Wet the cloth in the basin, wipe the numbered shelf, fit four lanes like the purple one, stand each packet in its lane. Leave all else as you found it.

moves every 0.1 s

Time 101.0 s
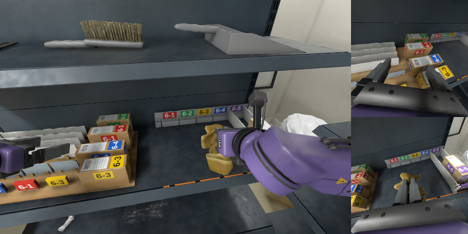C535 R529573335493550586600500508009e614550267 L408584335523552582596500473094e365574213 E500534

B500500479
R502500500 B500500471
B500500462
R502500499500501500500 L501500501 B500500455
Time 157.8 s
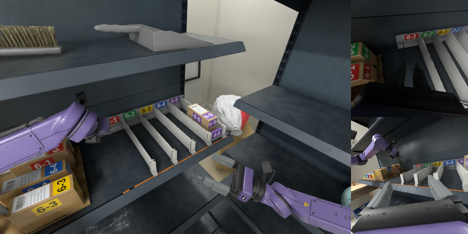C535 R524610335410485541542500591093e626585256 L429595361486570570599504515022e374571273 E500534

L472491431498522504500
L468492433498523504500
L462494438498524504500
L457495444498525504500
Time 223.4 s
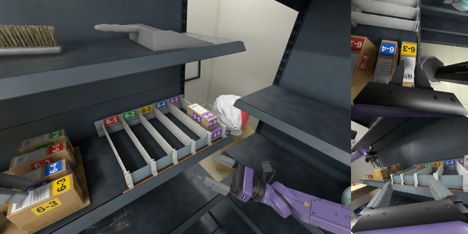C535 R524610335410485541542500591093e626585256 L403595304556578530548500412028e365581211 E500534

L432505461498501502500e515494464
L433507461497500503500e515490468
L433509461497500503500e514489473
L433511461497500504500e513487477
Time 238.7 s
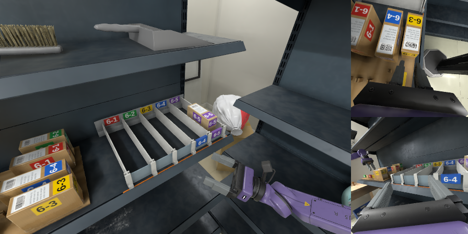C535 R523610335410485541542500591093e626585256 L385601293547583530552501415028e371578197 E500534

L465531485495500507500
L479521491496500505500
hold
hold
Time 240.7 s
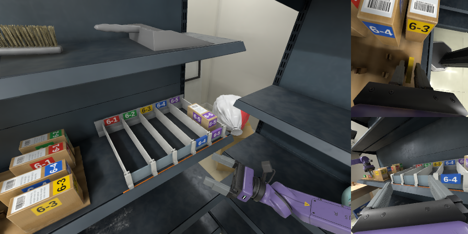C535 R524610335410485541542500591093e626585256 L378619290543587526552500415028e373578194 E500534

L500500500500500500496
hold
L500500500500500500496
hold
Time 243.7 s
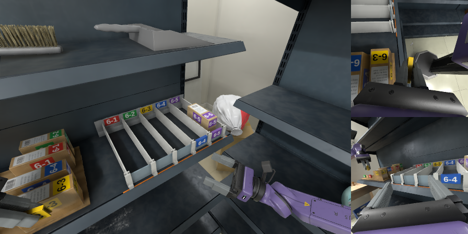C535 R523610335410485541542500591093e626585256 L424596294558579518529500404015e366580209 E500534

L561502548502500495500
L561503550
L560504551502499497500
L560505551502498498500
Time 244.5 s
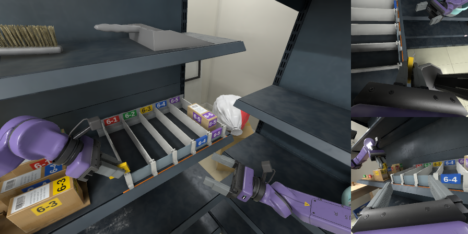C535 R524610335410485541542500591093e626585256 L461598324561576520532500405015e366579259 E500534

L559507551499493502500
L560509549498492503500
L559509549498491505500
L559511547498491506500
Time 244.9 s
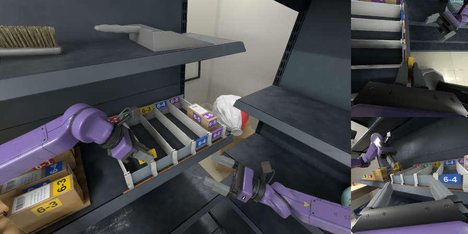C535 R524610335410485541542500591093e626585256 L479601339557579523539499408015e380579282 E500534

L557511546498490507500
L555512543497490507500
L549512539498490506500
L544513535498491506500
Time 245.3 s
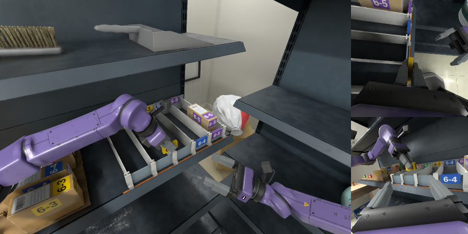C535 R523610335410485541542500591093e626585256 L496604353548584525548499412015e399575297 E500534

L536512529499492505500
L529510524499494504500
L519507515
L510504508500498501500
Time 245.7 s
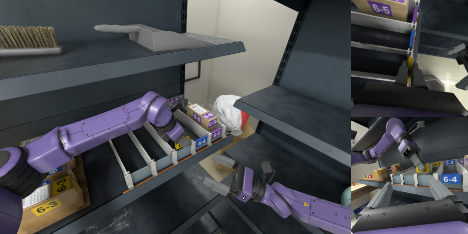C535 R523610335410485541542500591093e626585256 L506608361542587527554500416015e412573302 E500534

hold
hold
hold
L500500500
hold
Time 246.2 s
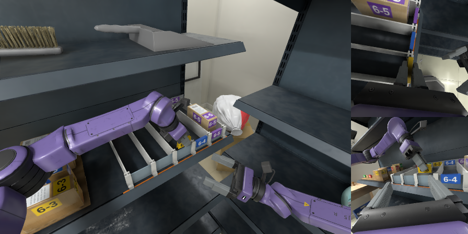C535 R523610335410485541542500591093e626585256 L507608362542587527555500416015e413573303 E500534

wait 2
L499503500
L499507501
L499510501
L500511500
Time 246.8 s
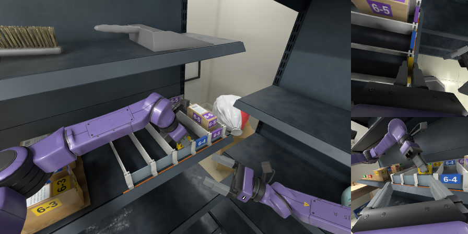C535 R523610335410485541542500591093e626585256 L507610362542587527555500416015e413574303 E500534

L500511500
L500510499
hold
hold
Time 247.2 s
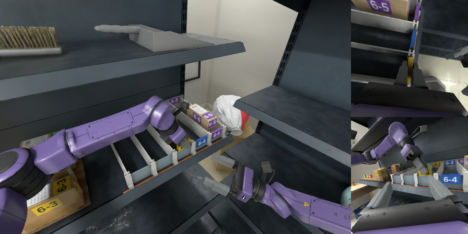C535 R523610335410485541542500591093e626585256 L507612362542586528555500416015e413575303 E500534

hold
L500500500
L500495500
L501494500
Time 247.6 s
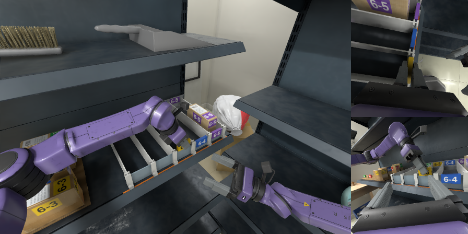C535 R523610335410485541542500591093e626585256 L506612362542587527555500416015e413575303 E500534

hold
hold
L500498500
hold
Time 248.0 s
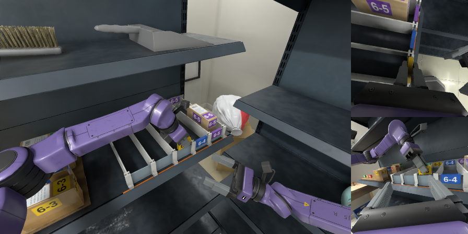C535 R523610335410485541542500591093e626585256 L507610362542587527555500416015e413574303 E500534

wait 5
L499500500
hold
hold
L500503500
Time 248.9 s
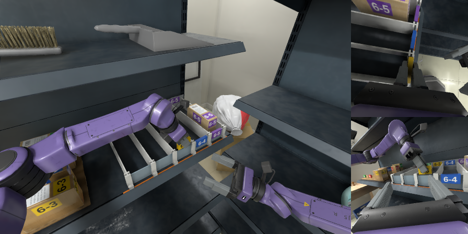C535 R523610335410485541542500591093e626585256 L506610362542587527555500416015e413574303 E500534

L500507500
L500509500
L500509500
L500506500
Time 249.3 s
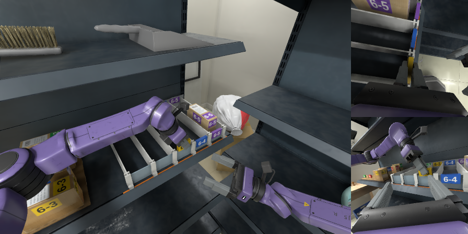C535 R523610335410485541542500591093e626585256 L507613362542587527555500416015e413575303 E500534

L500504500
hold
hold
hold
L500506500
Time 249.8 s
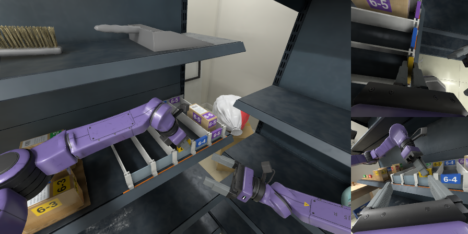C535 R523610335410485541542500591093e626585256 L507613362542587527555500416015e413575303 E500534

L500513500
L500517500
L500516500
hold
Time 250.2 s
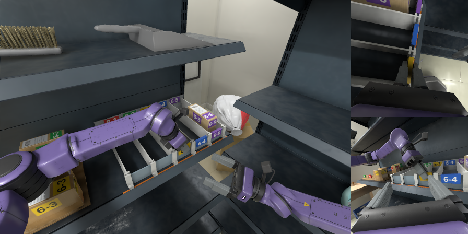C535 R523610335410485541542500591093e626585256 L507618362542587527555500416015e413577303 E500534

L500505499500500500513
hold
hold
hold
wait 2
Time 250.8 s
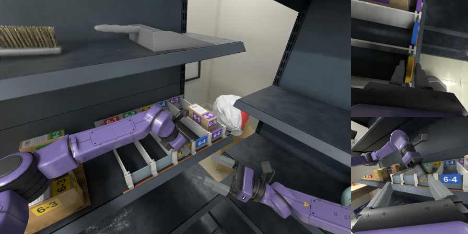C535 R523610335410485541542500591093e626585256 L507619362542587527555500416028e412578303 E500534

L500490500
L500480501
L501471501
L500470500
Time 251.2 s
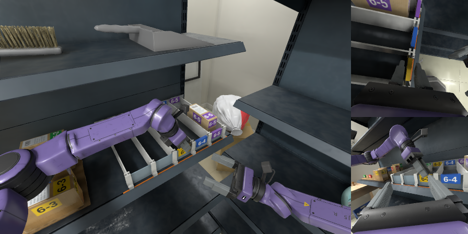C535 R523610335410485541542500591093e626585256 L507613362542587527555500416028e413576303 E500534

L493475495
L482481490500500499500
L467484483501500498500
L454483476502501497500e452503479
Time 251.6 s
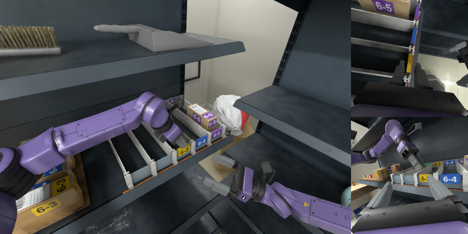C535 R523610335410485541542500591093e626585256 L501607359543586528555500416028e408573301 E500534

L445482471502501497500
L440483467502502496500
L438484465502501496500
L437486464502501496500
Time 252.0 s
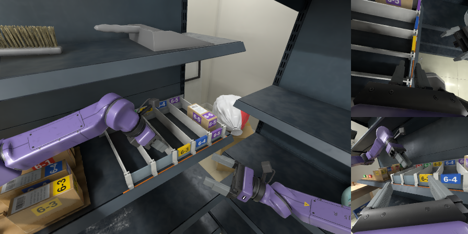C535 R524610335410485541542500591093e626585256 L482601349547583530554500416028e390574291 E500534

L436489464502501497500
L436490464501501497500
L436492463501502497500
L436493463
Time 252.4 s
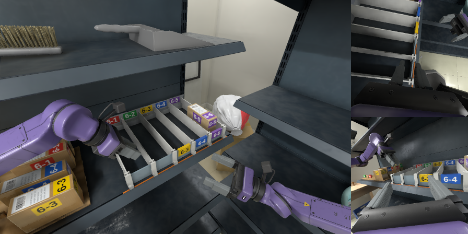C535 R524610335410485541542500591093e626585256 L462598338550580531553500415028e373576273 E500534

L435495462501501498500
L435496462501501498500
L435496462
L436497462500500498500
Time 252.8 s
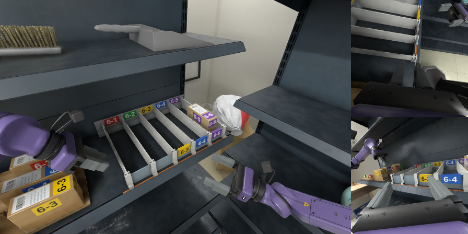C535 R524610335410485541542500591093e626585256 L442596327552579532552500415028e363578250 E500534

L436497463500500499500
L436498463500500499500
L435498462e504507433
Re500503499 L435499462e510505436
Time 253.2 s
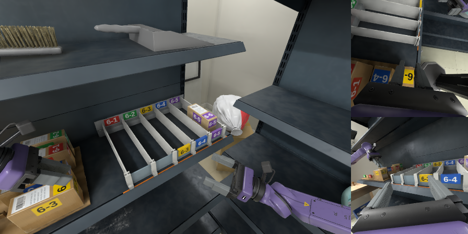C535 R524610335410485541542500591093e626585256 L422596316553578533552500415028e362581227 E500534

L435500461
L435501461
L435501461499500501500
L435502462
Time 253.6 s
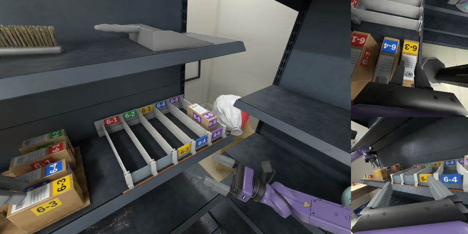C535 R523610335410485541542500591093e626585256 L401595304553578533552500415028e366582209 E500534

L434503462498499502500e515497463
L435505461e517492467
L435506461498500503500e515487473
L435507461498500503500
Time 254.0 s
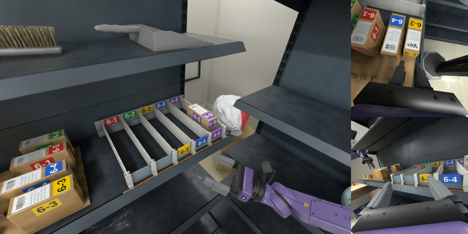C535 R524610335410485541542500591093e626585256 L381597292552579532553500415028e371581198 E500534

L434507461498500503500
L434508461498500503500
L434509461497500504500
L435511460497500504500e506478495
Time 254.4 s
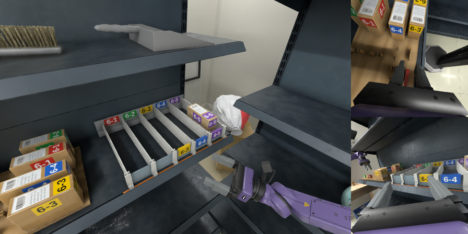C535 R524610335410485541542500591093e626585256 L361599280549581531553500415028e374577193 E500534

L436511460497500504500
L436512460497500504500
L436513460497500504500
L436514460497500504500
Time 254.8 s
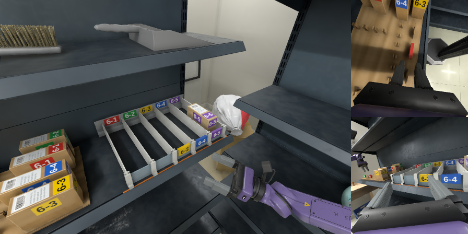C535 R523610335410485541542500591093e626585256 L341603268546584529553500415028e375570193 E500534

L437515460498500504500
L441515462498501504500
L450513467
L462510475
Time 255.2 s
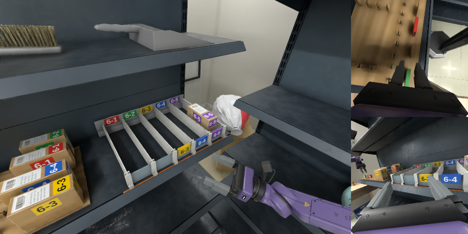C535 R524610335410485541542500591093e626585256 L323607257544586527552500415028e372566199 E500534

L477507484499500502500
L488504492
hold
hold
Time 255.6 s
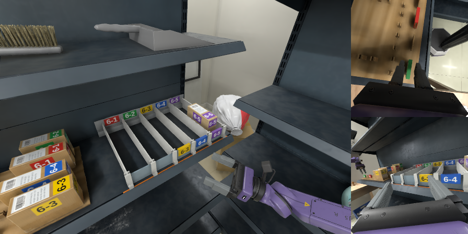C535 R523610335410485541542500591093e626585256 L319608254543586527553500415028e371565202 E500534

hold
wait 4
L501507499
L501515497
L501523497
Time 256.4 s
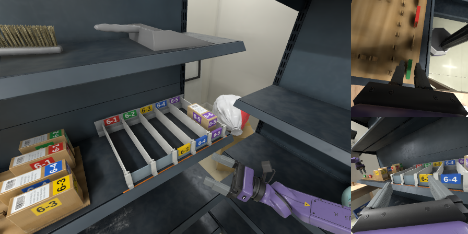C535 R523610335410485541542500591093e626585256 L319610254542587526552500415028e371566202 E500534

L500525498e499508497
L500524499
L500520500
L500513500
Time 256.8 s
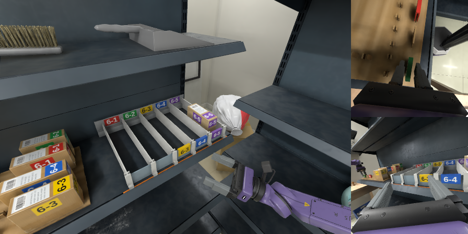C535 R524610335410485541542500591093e626585256 L319618253543587526552500415028e371569201 E500534

hold
L500502500
hold
L501500500500500500496
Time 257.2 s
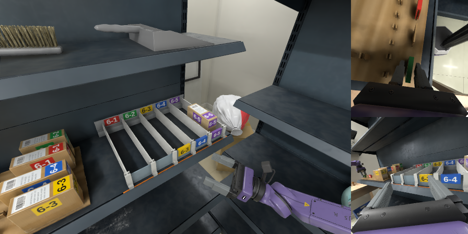C535 R524610335410485541542500591093e626585256 L319619253542587526552500415028e370570201 E500534

hold
L500500500500500500496
hold
L500500500500500500496
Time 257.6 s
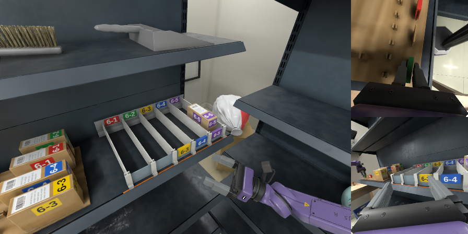C535 R523610335410485541542500591093e626585256 L319619253542587526552500415020e370570200 E500534

hold
L500500500500500500496
hold
L500500500500500500496
L500500500500500500505
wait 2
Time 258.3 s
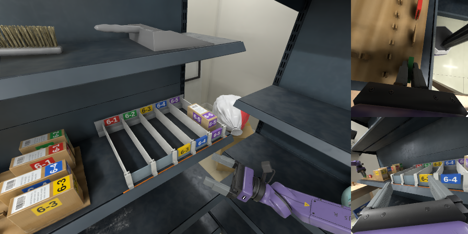C535 R523610335410485541542500591093e626585256 L319619253543587526552500415015e370570201 E500534

L499491499
L499482499
L502478502
L509479506500501500500
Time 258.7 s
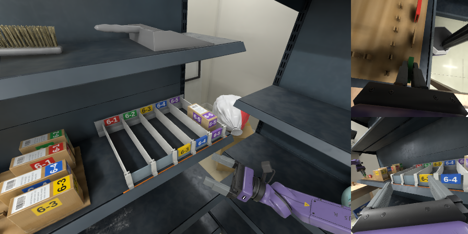C535 R524610335410485541542500591093e626585256 L319615253542587527553500415015e371568201 E500534

L520482513500502499500
L531484520500503499500
L545483527500505498500
L555481530500506497500
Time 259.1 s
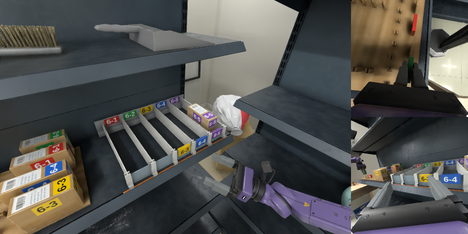C535 R524610335410485541542500591093e626585256 L329609260544586525550500413015e373567198 E500534

L563480530500506497500e510501484
L567481529501506497500
L570483527501506497500
L571484525502506496500
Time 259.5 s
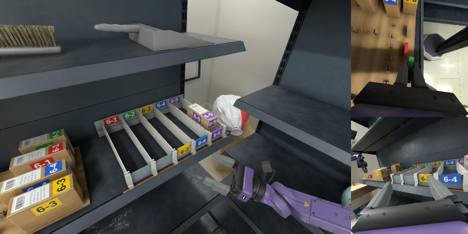C535 R523610335410485541542500591093e626585256 L350603269548585522544499410015e375568193 E500534

L572485524502506496500
L572486522502505496500e502516494
L572488522501505496500e500517496
L573489522501505496500e497516501
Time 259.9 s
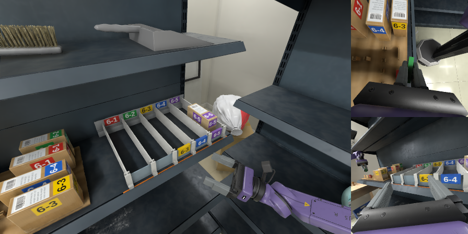C535 R523610335410485541542500591093e626585256 L372600275552583520539499408015e377574190 E500534

L573490522502504496500e494517507
L573491523502504496500
L572492524502504496500
L572493526502504496500
